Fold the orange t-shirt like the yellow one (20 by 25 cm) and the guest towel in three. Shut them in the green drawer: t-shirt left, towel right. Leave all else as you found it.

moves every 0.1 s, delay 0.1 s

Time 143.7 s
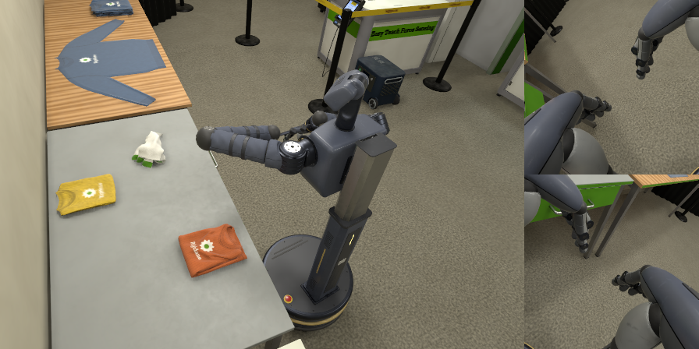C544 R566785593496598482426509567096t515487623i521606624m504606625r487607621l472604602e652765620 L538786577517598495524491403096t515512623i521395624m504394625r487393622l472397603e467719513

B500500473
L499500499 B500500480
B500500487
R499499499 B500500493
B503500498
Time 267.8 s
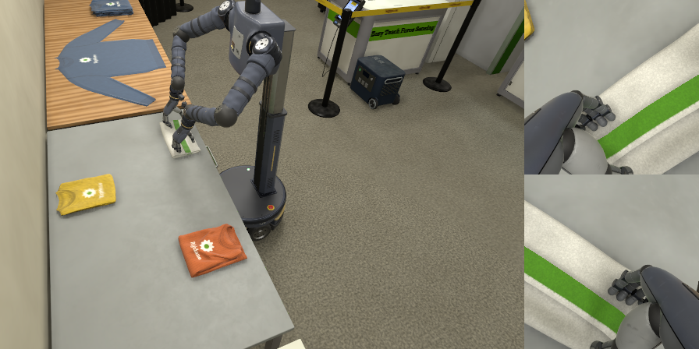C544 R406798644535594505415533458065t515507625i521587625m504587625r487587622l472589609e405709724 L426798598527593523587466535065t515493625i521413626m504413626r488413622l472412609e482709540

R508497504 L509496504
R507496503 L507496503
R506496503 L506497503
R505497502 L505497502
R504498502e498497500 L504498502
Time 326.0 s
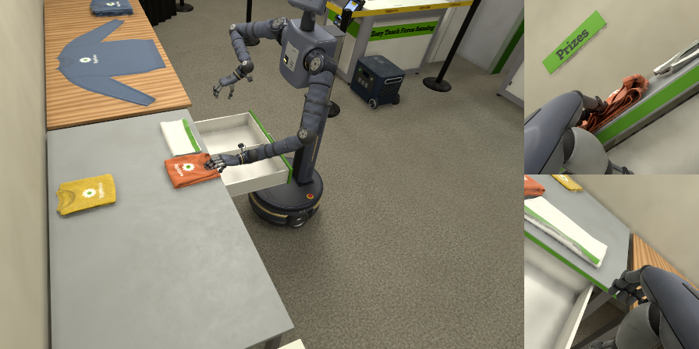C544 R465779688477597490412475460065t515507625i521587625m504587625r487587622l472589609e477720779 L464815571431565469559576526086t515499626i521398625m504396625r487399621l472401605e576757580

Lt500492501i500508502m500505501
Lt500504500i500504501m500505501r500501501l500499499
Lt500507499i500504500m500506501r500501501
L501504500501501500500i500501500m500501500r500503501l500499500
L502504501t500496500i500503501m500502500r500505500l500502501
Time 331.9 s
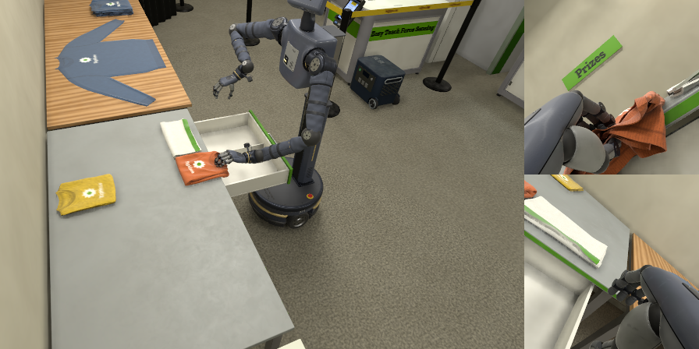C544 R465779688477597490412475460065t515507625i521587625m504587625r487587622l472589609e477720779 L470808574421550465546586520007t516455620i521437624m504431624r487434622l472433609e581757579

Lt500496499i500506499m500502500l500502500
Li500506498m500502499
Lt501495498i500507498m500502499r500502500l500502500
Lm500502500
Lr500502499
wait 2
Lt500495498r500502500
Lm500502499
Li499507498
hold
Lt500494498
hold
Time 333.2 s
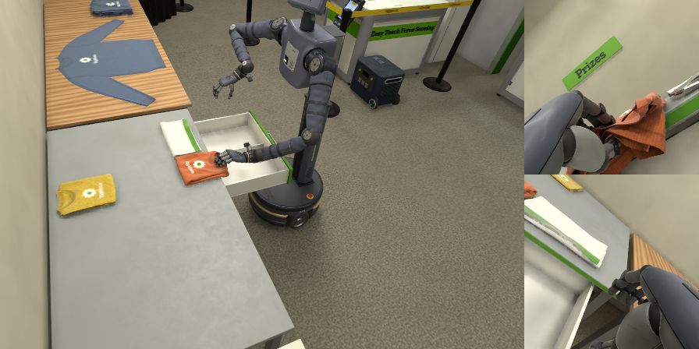C544 R465779688477597490412475460065t515507625i521587625m504587625r487587622l472589609e477720779 L470807574421550465546586520005t516455621i520438625m504434624r487438622l472436609e581757579

L502501502500499499500l500501500
L504501503i500508498
L506501504501500498500
L507502505501500498500
L508503507501500497500
L508503508502500497500
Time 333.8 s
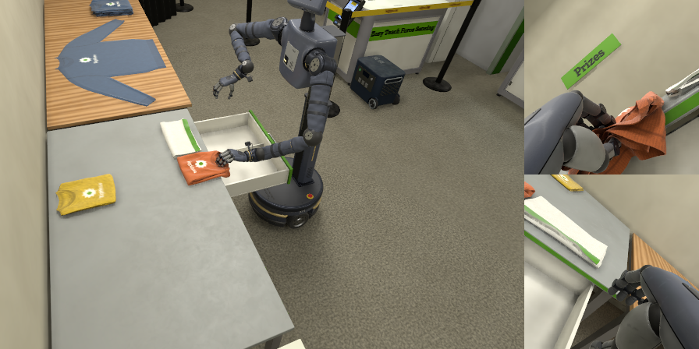C544 R465779688477597490412475460065t515507625i521587625m504587625r487587622l472589609e477720779 L472808576422553465548585521005t516455621i521438625m504434624r487438622l473437609e583757579

L509503508502500496500
L509504508502500496500
L509504508502500496500
L509504507502500495500t501493498
L509505507502500495500
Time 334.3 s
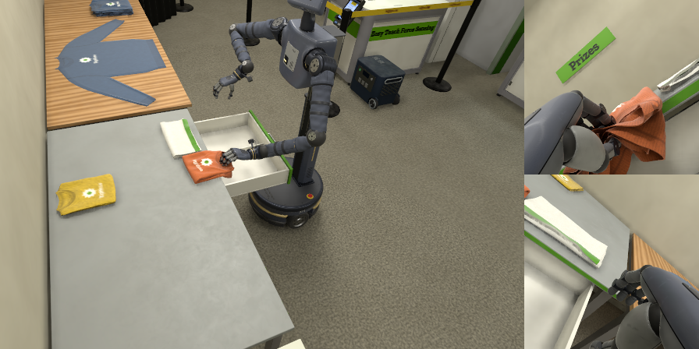C544 R465779688477597490412475460065t515507625i521587625m504587625r487587622l472589609e477720779 L477810580426559467554581524004t516455621i521438625m504434624r487438622l473437609e588757578

L509505507502500495500r500501500
L509506508502500495500i500508497m501502500r500502500l500501500e504498497
L509506507502500495500t501493497i500509497
L509506506502500495500
L509506506503500495500
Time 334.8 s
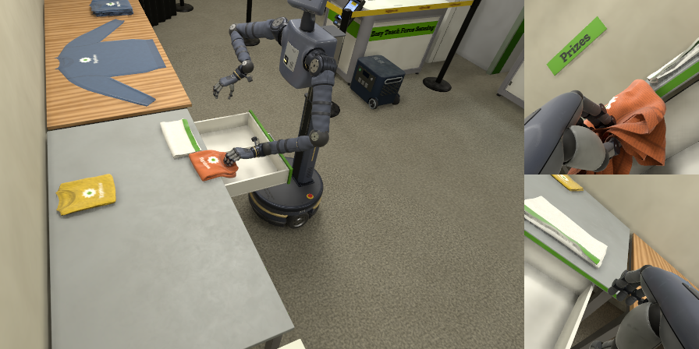C544 R465779688477597490412475460065t515507625i521587625m504587625r487587622l472589609e477720779 L482813584432567469561574527004t516455621i521438625m504434624r487439622l473438609e591756577

L509506507503500495500
L509506506502500495500
L509506505502500496500
L509506505502500496500
L508505505502500496500
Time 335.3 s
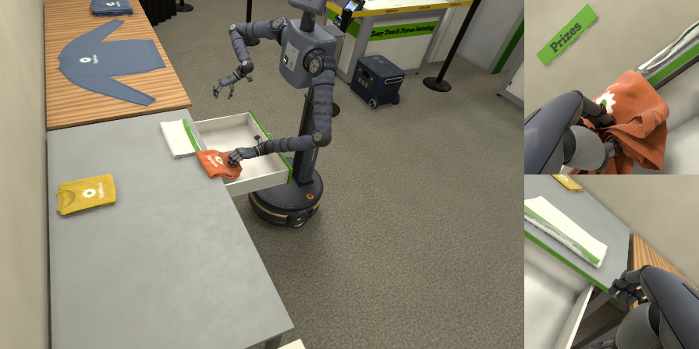C544 R465779688477597490412475460065t515507625i521587625m504587625r487587622l472589609e477720779 L487817587438574472567568530004t516455621i521439625m505435624r487440622l473438609e594755577

L506504504501500497500
L505503502501500498500
L503502502501500498500m500502499
L502501501
hold
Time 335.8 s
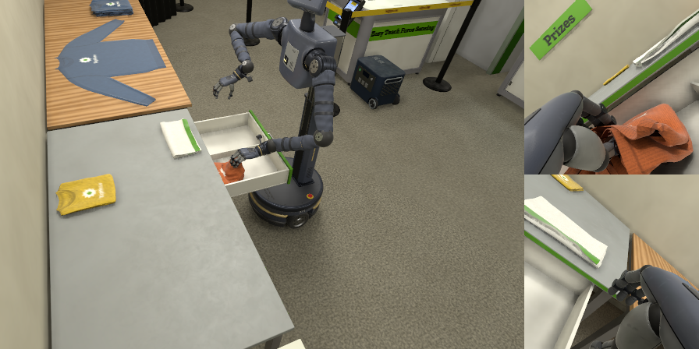C544 R465779688477597490412475460065t515507625i521587625m504587625r487587622l472589609e477720779 L490819589442578474571563532004t516456621i521439625m505435624r487440622l473438609e595755576

hold
hold
hold
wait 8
L502499501
L504499502499500499500
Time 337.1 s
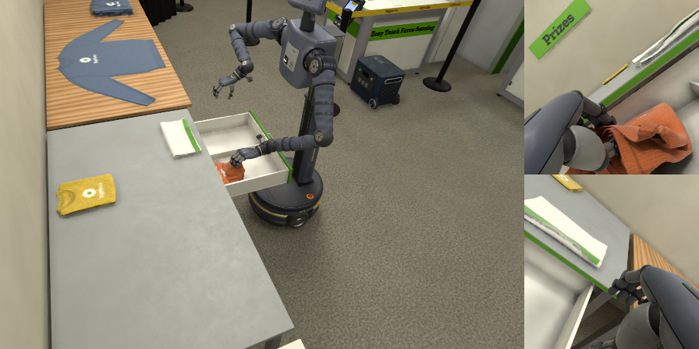C544 R465779688477597490412475460065t515507625i521587625m504587625r487587622l472589609e477720779 L491819589443578474571563532004t516456621i521439625m505435624r487440622l473438609e596755576

L506498503498500498500
L508498503498500497500
L510498504498500497500
L511498505498500497500
L511498506498500497500
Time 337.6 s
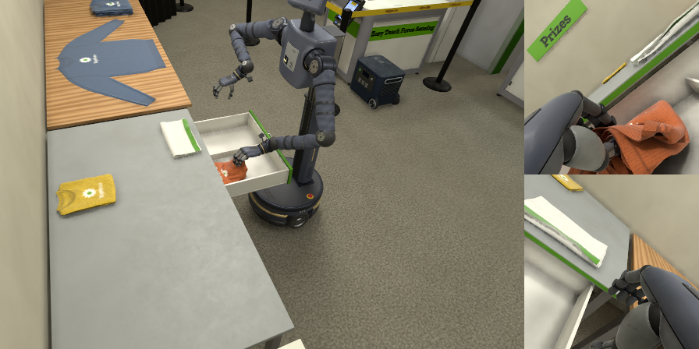C544 R465779688477597490412475460065t515507625i521587625m504587625r487587622l472589609e477720779 L495818591446579472574561530004t516456621i521439625m505435624r487440622l473438609e598754576

L512498506498500497500
L513499506498500497500t500492497
L513499506498500497500e504496498
L512499506498500497500e503497498
L512500506498500497500e504498499
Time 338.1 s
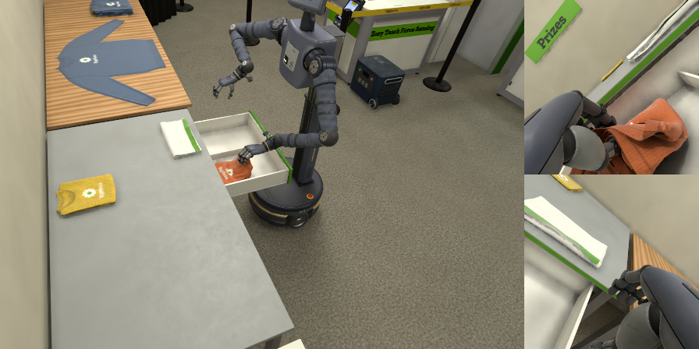C544 R465779688477597490412475460065t515507625i521587625m504587625r487587622l472589609e477720779 L501817594450581469577558528004t516456622i521439625m505435624r487440622l473438609e601752575

L513500506499500497500
L513500505499499497500
L512500504498499497500
L511500504498500497500
L510499504499500498500
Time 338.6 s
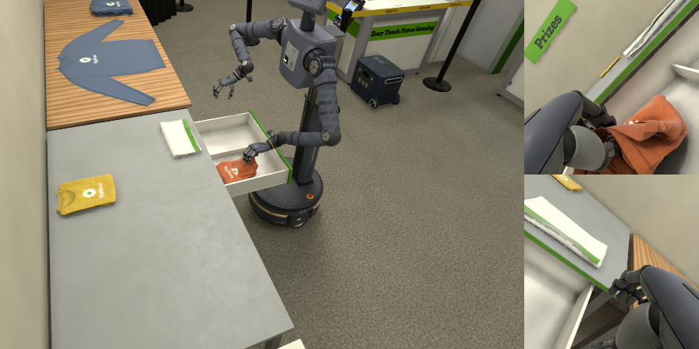C544 R465779688477597490412475460065t515507625i521587625m504587625r487587622l472589609e477720779 L508818597455583466580554527004t516456622i521439625m505435624r487440622l473438609e604751575

L509500504499500498500
L507500503
L506500502500500499500
hold
hold
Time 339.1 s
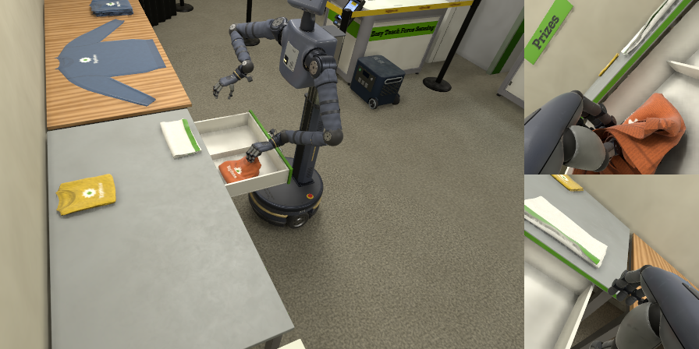C544 R465779688477597490412475460065t515507625i521587625m504587625r487587622l472589609e477720779 L512818598458584465581552526004t516456622i521439625m505435624r487440622l473438609e606751575

hold
hold
hold
hold
hold
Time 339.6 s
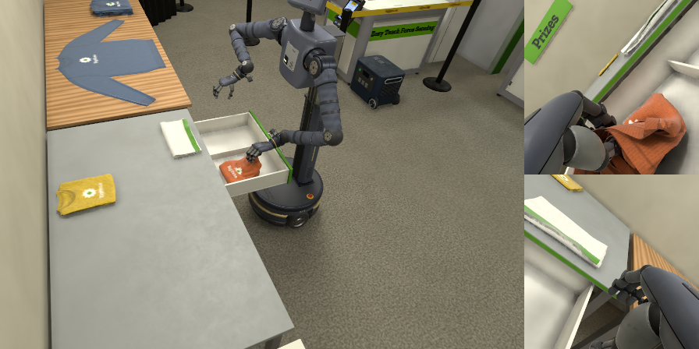C544 R465779688477597490412475460065t515507625i521587625m504587625r487587622l472589609e477720779 L512818598458584465581552526004t516456622i521439625m505435624r487440622l473438609e606751575

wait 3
L501501499
L502503498
L503504496501499499500
L503505496502499499500
L503506496502500499500
L503508497503500499500
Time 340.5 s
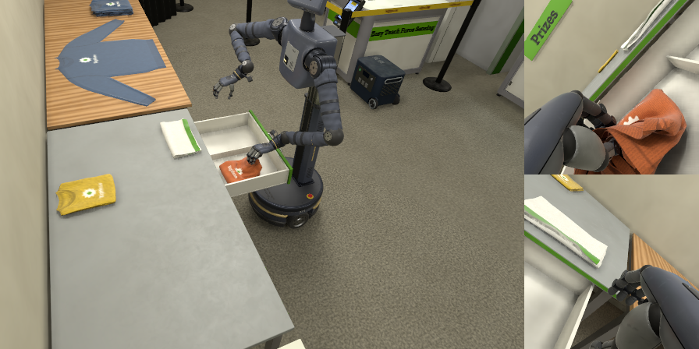C544 R465779688477597490412475460065t515507625i521587625m504587625r487587622l472589609e477720779 L513820597459585466582551528004t516456622i521439625m505435624r487440622l473438609e606750575

L503509499504499499500
L502510501504499499500
L501509503505500499500
L500508505505500499500
L500508506505500499500
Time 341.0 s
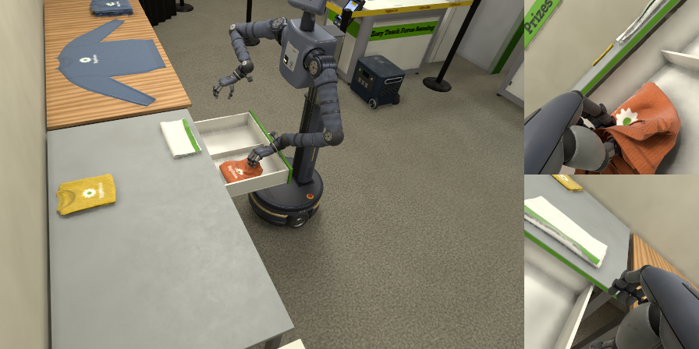C544 R465779688477597490412475460065t515507625i521587625m504587625r487587622l472589609e477720779 L514825597460588473582547532004t516456622i521439625m505435624r487440622l473438609e607751575

L500507507504500499500
L499505507504500499500
L498504509504500499500e495503501
L497504510504500499500e494503501
L497503510504500498500
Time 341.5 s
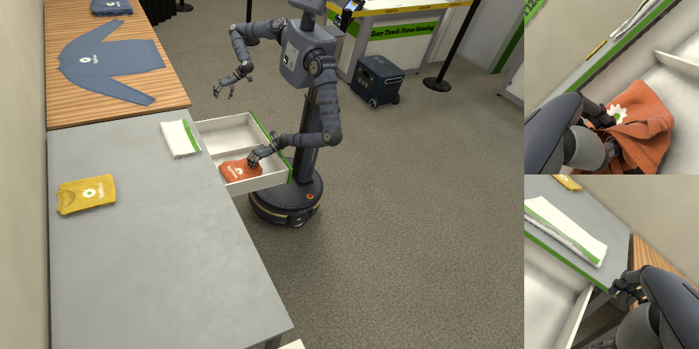C544 R465779688477597490412475460065t515507625i521587625m504587625r487587622l472589609e477720779 L514828602462590479583543536004t516456622i521439625m505435624r487440622l473438609e606752576

L498503509
L498501509502500499500
L498501507502500499500
L498500505
L499500503
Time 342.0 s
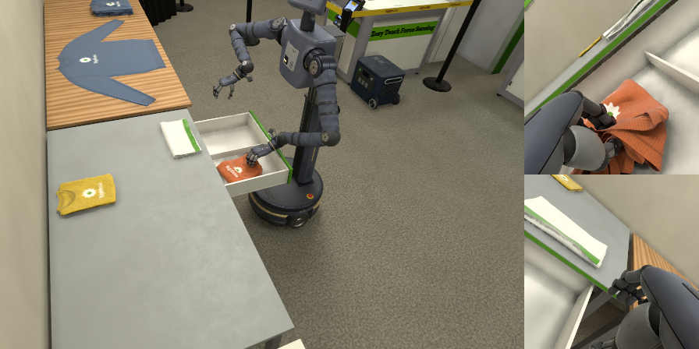C544 R465779688477597490412475460065t515507625i521587625m504587625r487587622l472589609e477720779 L513829606464592484584539538004t516456622i521439625m505435624r487440622l473438609e604754577

hold
hold
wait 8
L500501499501500499500
L501502498
L502502497501500499500
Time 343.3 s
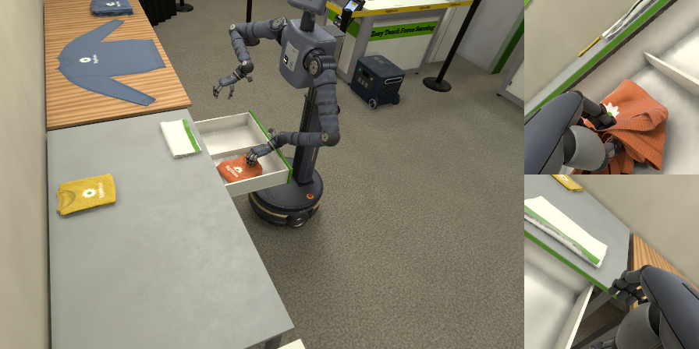C544 R465779688477597490412475460065t515507625i521587625m504587625r487587622l472589609e477720779 L513829607465592484584539538004t516456622i521439625m505435624r487440622l473438609e604754578

L504503497501500498500
L504504496501500497500
L505505495501500497500
L505505494501500497500
L505504494501500497500
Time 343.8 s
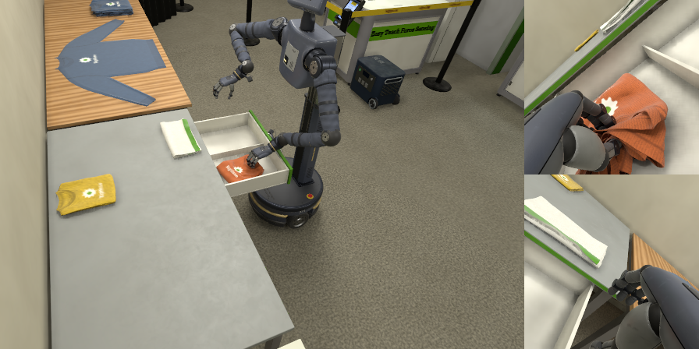C544 R465779688477597490412475460065t515507625i521587625m504587625r487587622l472589609e477720779 L515831605468594486586535538004t516456622i521439625m505435624r487440622l473438609e604753577

L505503494501500497500
L505504494502500497500
L505504494502500497500
L505504495501500497500l500501500
L504504496501500497500
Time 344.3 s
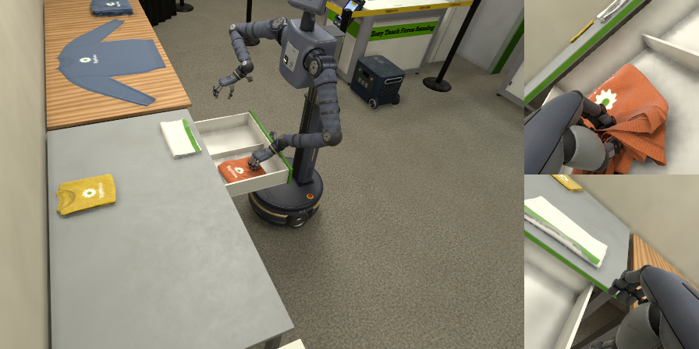C544 R465779688477597490412475460065t515507625i521587625m504587625r487587622l472589609e477720779 L517834602473596488587529539004t516456622i521439625m505435624r487440622l473438609e605751575

L504504497501500497500
L503504497501500498500
L503503498501500498500
L502502499
hold
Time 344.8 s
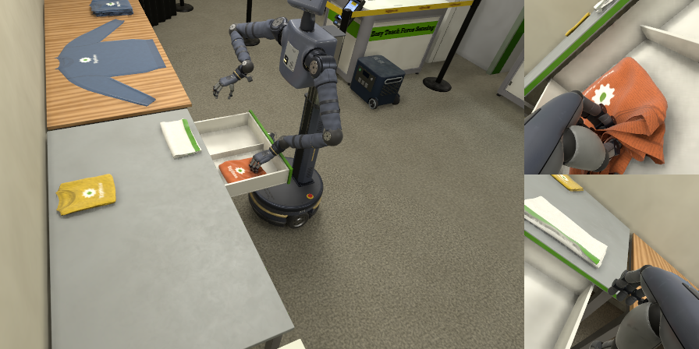C544 R465779688477597490412475460065t515507625i521587625m504587625r487587622l472589609e477720779 L519835600478597490588525540004t516456622i521439625m505435624r487440622l473439609e605750574

hold
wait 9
L501500500501500499500
hold
L501500500501500499500
L501500500501500498500t501492497i499507498m500502500
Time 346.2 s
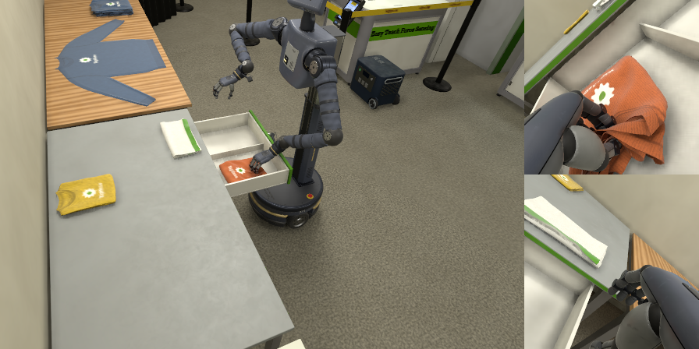C544 R465779688477597490412475460065t515507625i521587625m504587625r487587622l472589609e477720779 L520835600479597491589523540004t516456622i521439625m505435624r487440622l473439609e605749573

Lt500497499i499505499l500499500
L501500501500500498500t499507501i499500500m500501501r500497500l500496500
L501500501501500498500t499514502i500497500r500495500l500495500
L501500501501500498500t499514502i501495500m499499501r501495500l500495500
L501500500501500498500t500511501i501494500m499497500r501495500l500495500
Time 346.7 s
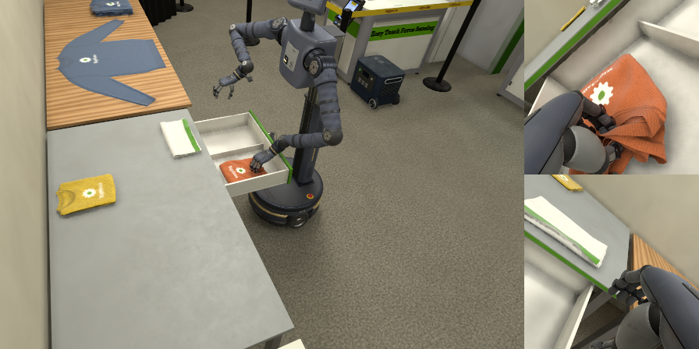C544 R465779688477597490412475460065t515507625i521587625m504587625r487587622l472589609e477720779 L520835601482598492589520540011t515463623i520438625m504435625r487437622l473435609e605749573

L502499501501500498500m500496500
L502499501501500498500t500505500i500496500m500495500r500496500l500496500
L502499501501500498500t500504500i500496500m500495500r500496500l500496500
L502499500501500498500t500505500i500495500m500494500r500495500l500495500
L502500501501500498500t500504500i500496500m500494500r500496500l500496500
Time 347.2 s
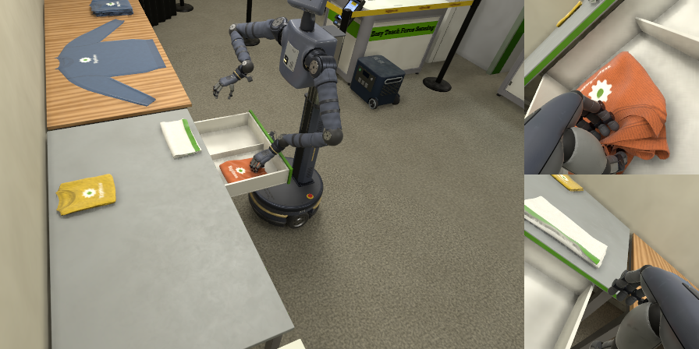C544 R465779688477597490412475460065t515507625i521587625m504587625r487587622l472589609e477720779 L522835601485599494590516540031t515476624i521431625m504429625r488430622l473428609e605748572

L503500501501500497500t500504500i500496500m500493500r500496500l500495500
L503500501501500497500t500504500i500496500m500496500r500496500l500496500
L503499501501500498500t500505500i500496500m500496500r500496500l499496500
L503499501501500498500t500505500i500496500m500497500r500496500l499496500
L503499501501500497500t500505500i500496500r500496500l500496500
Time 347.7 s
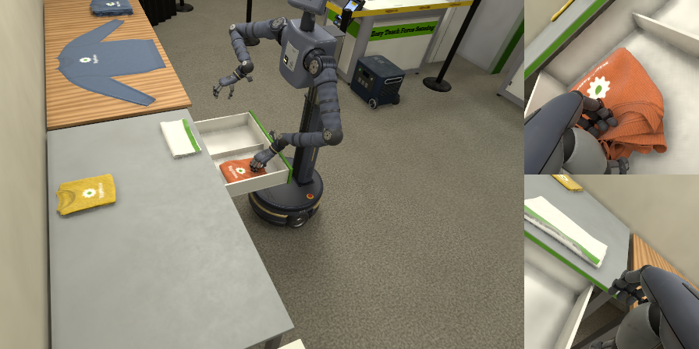C544 R465779688477597490412475460065t515507625i521587625m504587625r487587622l472589609e477720779 L523835602490599495591511541045t515482624i521424625m504421625r488424622l473421609e604747571

L502499501502500497500t500504500i500496500m500498500r500496500l500496500
L501499501502500497500t500504500i500496500m500498500r500496500l500496500
L501499501501500497500t501504500i500496500m500498500r500496500l500497500
L501498501501500497500t501504500i500496500m500497500r500496500l500497500e495496496
L501497500501500497500t500503500m500497500r500497500l500497500
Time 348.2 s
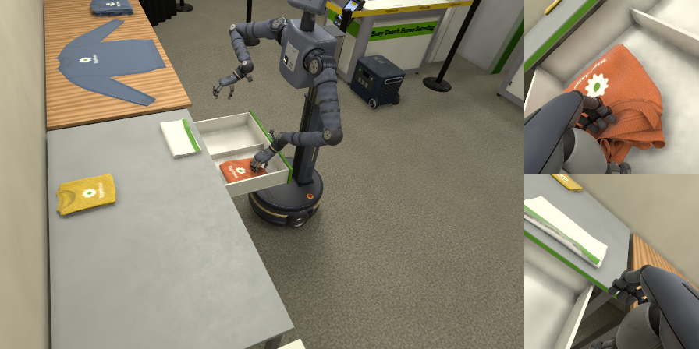C544 R465779688477597490412475460065t515507625i521587625m504587625r487587622l472589609e477720779 L524834602495600498591506541056t515489624i521418625m504417625r488417622l472415609e604746570

L500493499502500496500t500504500i500496500m500496500r500496500l500497500
L499488500502500496500l500498499
L498483500502500496500t500504500i500496500m500496500r500496500l500498499
L499481500m500498500
L499482499501500498500
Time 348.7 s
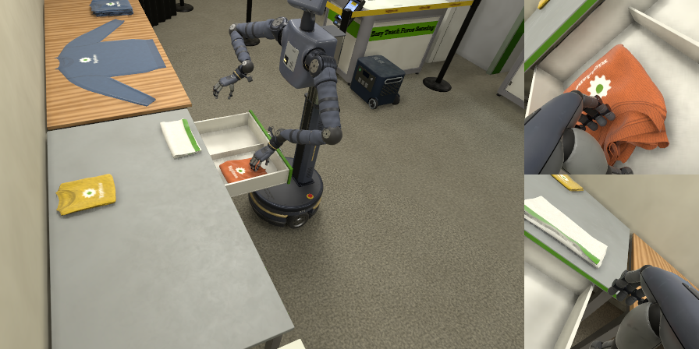C544 R465779688477597490412475460065t515507625i521587625m504587625r487587622l472589609e477720779 L524829603501600501591498541067t515494624i522412625m504412625r488412622l473412610e602742567

L498483499
L498484498l499496499
L498485498
L497485499
L496485498
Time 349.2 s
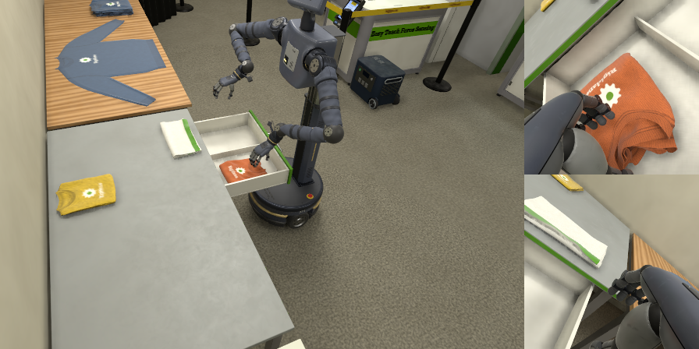C544 R465779688477597490412475460065t515507625i521587625m504587625r487587622l472589609e477720779 L524820602503600502591496541070t515496624i522411625m504411625r488410622l472410609e602738564

L496485497499500501500
L495485497
L495485498
L495486497500500501500
L496488497e498493495
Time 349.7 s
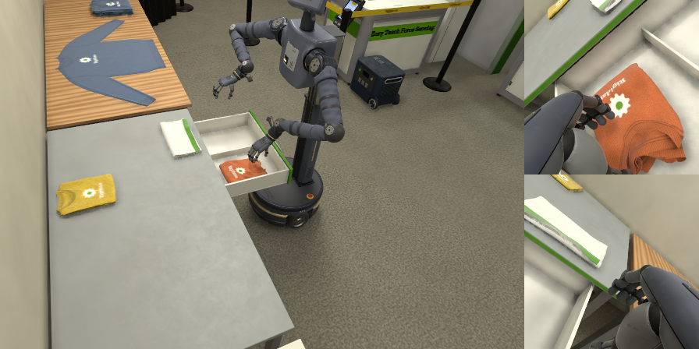C544 R465779688477597490412475460065t515507625i521587625m504587625r487587622l472589609e477720779 L521812601502600501591498541070t515496624i522411625m504411625r488410622l472409609e602735562

L496491497499500501500e497494496
L497492498
L498494499500500501500
L498497499
hold
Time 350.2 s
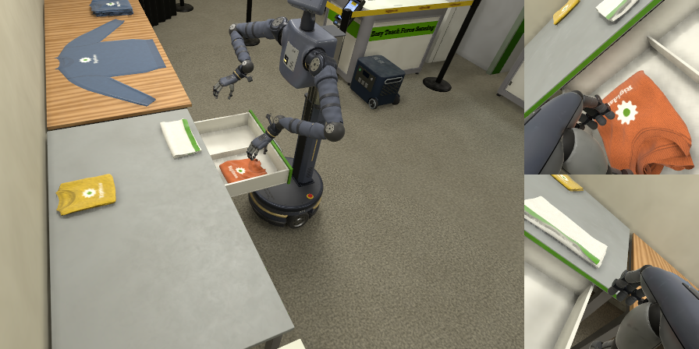C544 R465779688477597490412475460065t515507625i521587625m504587625r487587622l472589609e477720779 L519808599500600500591500541070t515496624i522411625m504411625r488410622l472409609e601733560

L500500500
hold
hold
L500500500500503500500
L500500500500505500500
L500501500500507500500
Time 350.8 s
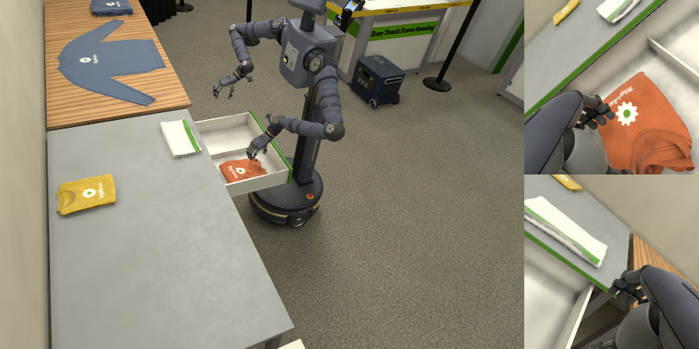C544 R465779688477597490412475460065t515507625i521587625m504587625r487587622l472589609e477720779 L519807599500600500592500539070t515496624i522411625m504411625r488410622l472409609e601732560

L501501500500509500500
L501502501500511500500
L501502501500513500500
L501503501500514500500
L501503500500514500500
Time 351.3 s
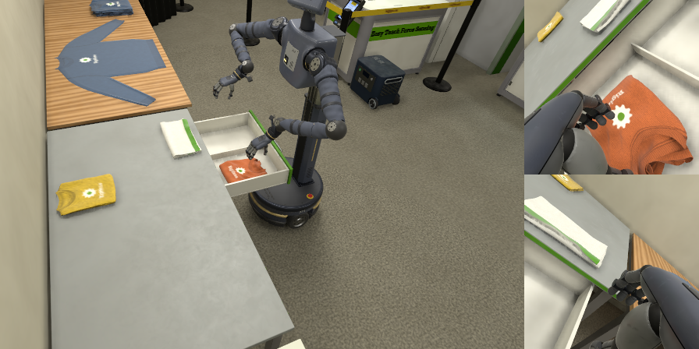C544 R465779688477597490412475460065t515507625i521587625m504587625r487587622l472589609e477720779 L519808600500600500597500522070t515496624i522411625m504411625r488410622l472409609e602729559

L500503501500515500500
L501504501500515500500
L501504501500515500500
L502504501500515500500
L501504501500514501500
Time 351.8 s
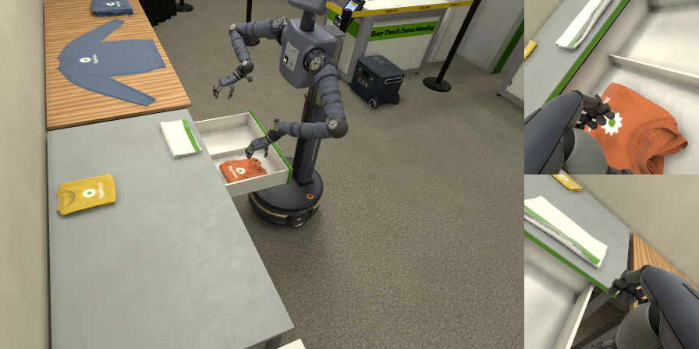C544 R465779688477597490412475460065t515507625i521587625m504587625r487587622l472589609e477720779 L520810600501600500600499495070t515496624i522411625m504411625r488410622l472409609e602725557

L502505501500514500500
L502505501500515500500
L501505501500515500500
L501505501500515500500
L501505501501515500500
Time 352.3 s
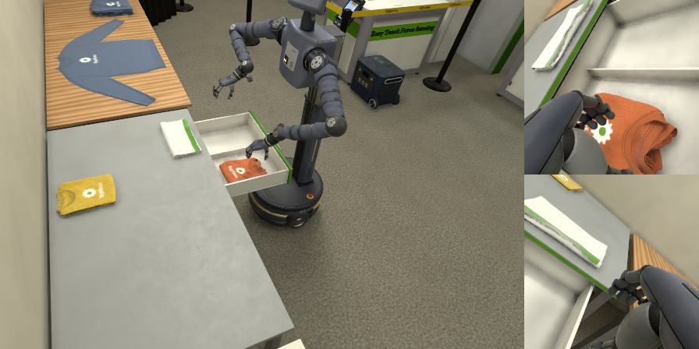C544 R465779688477597490412475460065t515507625i521587625m504587625r487587622l472589609e477720779 L521813601500600499595500468070t515496624i522411625m504411625r488410622l472409609e600722555

L502505501501515500500
L502505502500515500500
L502505502500516499500
L502505503500516499500e467481494
L502505502500514500500
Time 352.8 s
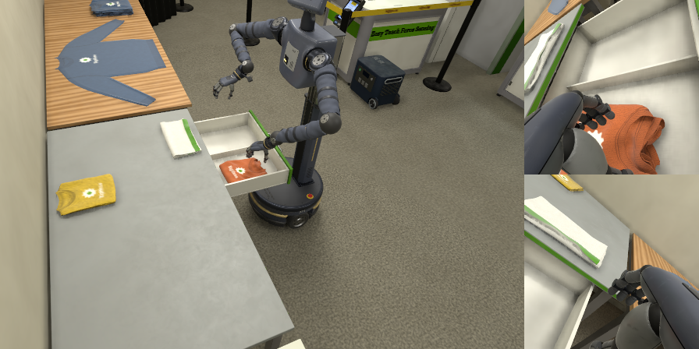C544 R465779688477597490412475460065t515507625i521587625m504587625r487587622l472589609e477720779 L522816602500600500582500443070t515496624i522411625m504411625r488410622l472409609e591716552

L502506504501513500500
L502505500500511500500
L501503496498508500500e463481504
L502504499499507499500e482492503
L503504502500507499500e491499502
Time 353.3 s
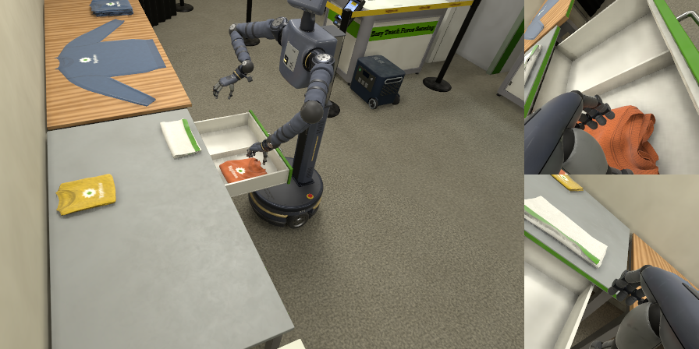C544 R465779688477597490412475460065t515507625i521587625m504587625r487587622l472589609e477720779 L522818602499600499568500427070t515496624i522411625m504411625r488410622l472409608e569704552

L504504501500507499500e493501502
L504506501500509499500e492504503
L503509502500511500500e489505504
L502511502500512500500e487507505
L502513501500511500500e488508505
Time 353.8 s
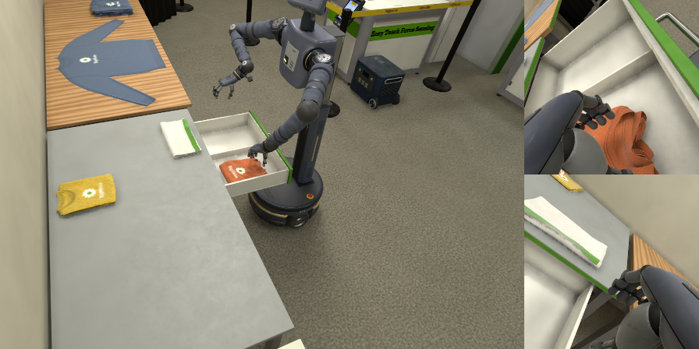C544 R465779688477597490412475460065t515507625i521587625m504587625r487587622l472589609e477720779 L524821602500600500556500417070t515496624i522411625m504411625r488410622l472409609e565705553

L502516501500509500500e491511505
L502520501500507500500
L501521500500505500500
L501519500500504500500
L500514500
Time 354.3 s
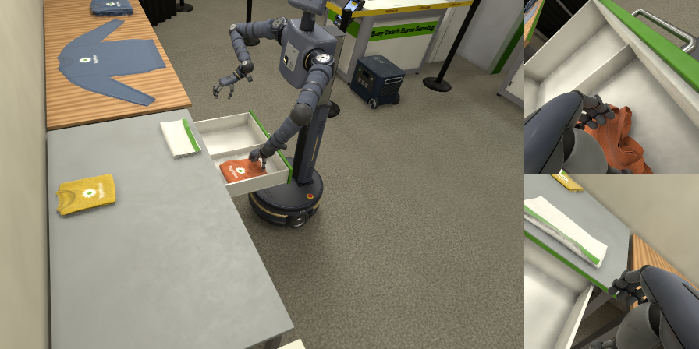C544 R465779688477597490412475460065t515507625i521587625m504587625r487587622l472589609e477720779 L524830603500600500542500409070t515496624i522411625m504411625r488410622l472409609e560712556

L500506501500501500500
hold
L500500500
hold
hold
L500501500
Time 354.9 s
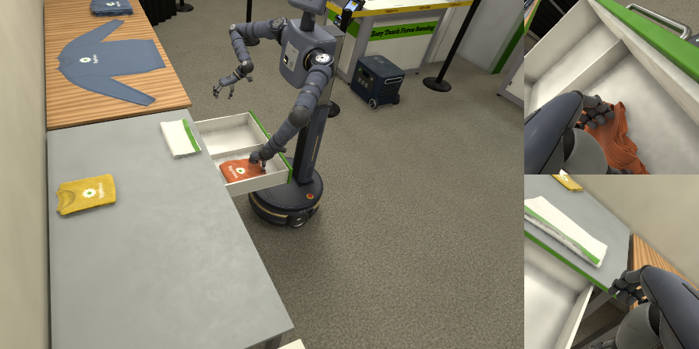C544 R465779688477597490412475460065t515507625i521587625m504587625r487587622l472589609e477720779 L524834603500600500540500409070t515496624i522411625m504411625r488410622l472409608e559715558

L500502500
L500502500
L500502500
L500502500
L501502500t500499500
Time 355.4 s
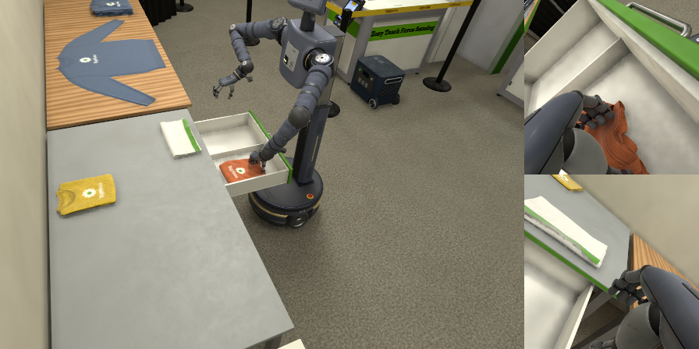C544 R465779688477597490412475460065t515507625i521587625m504587625r487587622l472589609e477720779 L524834603500600500540500409070t515496624i522411625m504411625r488410622l472409608e559716558

Lr500500499
hold
L500502500
Lt500503500i499497500m500496500r500497500l500497499
hold
Lt500503500i500498500m501496500r499497500
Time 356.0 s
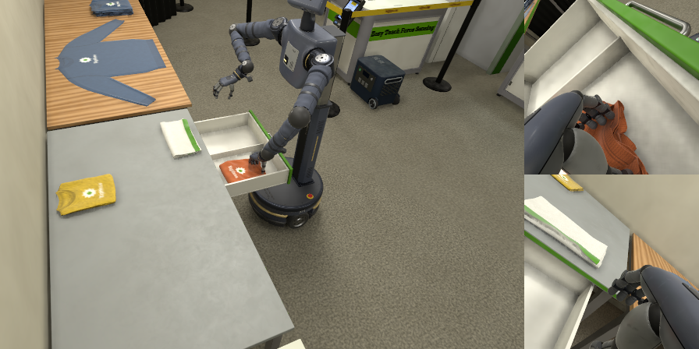C544 R465779688477597490412475460065t515507625i521587625m504587625r487587622l472589609e477720779 L524835603500600500540500409071t515496624i521410625m504410625r488409621l472408608e559716558

hold
L500502500t500505500i500497500m501495500r500495500l500498499
Lt500506500m500495501
Lm500496501r500495501
hold
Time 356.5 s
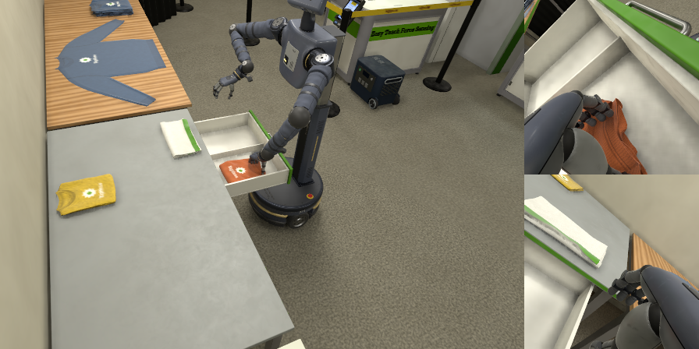C544 R465779688477597490412475460065t515507625i521587625m504587625r487587622l472589609e477720779 L524835603500600499541500409083t514502624i521406625m505403626r487403621l473406607e559716558

L500502499t501506500i500497500m499496500r500496500l499496498
hold
Lt501508498i500495500m499494499r500494499l499494497
L501502500m500495499
Lt501509497m500493499r500493499l500494497
Li500497500m500494500l499494497
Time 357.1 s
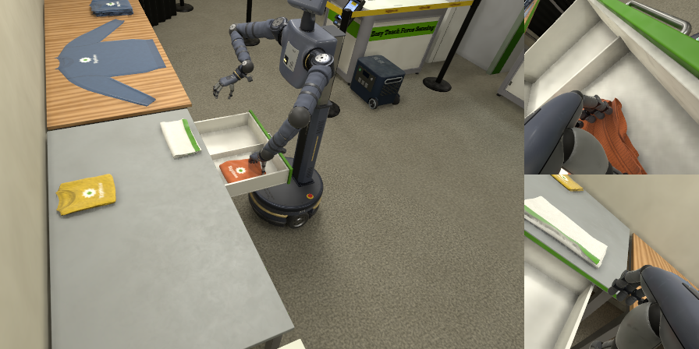C544 R465779688477597490412475460065t515507625i521587625m504587625r487587622l472589609e477720779 L524835603500600499540500409094t515508624i521400625m504398625r487397621l473404606e559717558

L500502499i500497500
Li500498500m500499500r501500500l499496498
Lt500503498i500497499m500498500r500498500l500496498
Lt500502499i500497499r500498501
L500502500t500500499r500499501
